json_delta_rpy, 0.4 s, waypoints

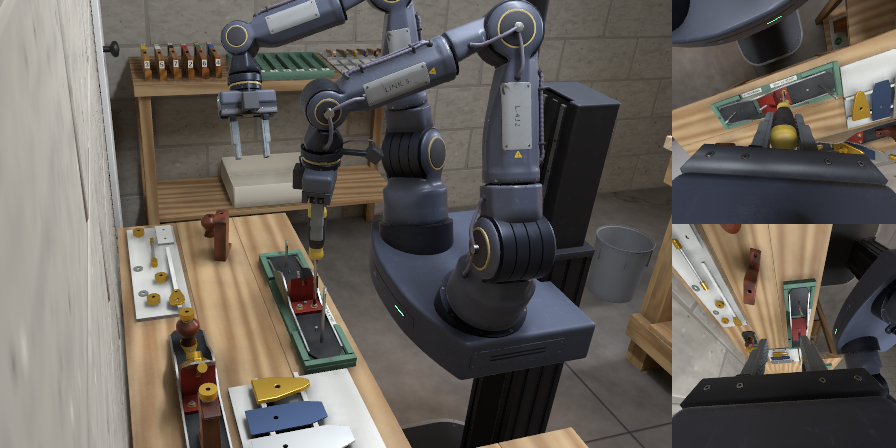R 403 -225 1094, 0 50 -87, -100 0 0, 46. L 338 29 1051, 0 0 -100, 40 92 0, 29. Base. Camera 651 1018 1612, -29 -83 -47, -95 30 6

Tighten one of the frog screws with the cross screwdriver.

{"right": {"position": {"x": 0.1, "y": 0.1, "z": 0.0}}, "left": {"position": {"x": 0.0, "y": 0.3, "z": -0.7}, "rotation": {"roll": 0.0, "pitch": -0.1, "yaw": -11.1}, "grip": 0.00}}
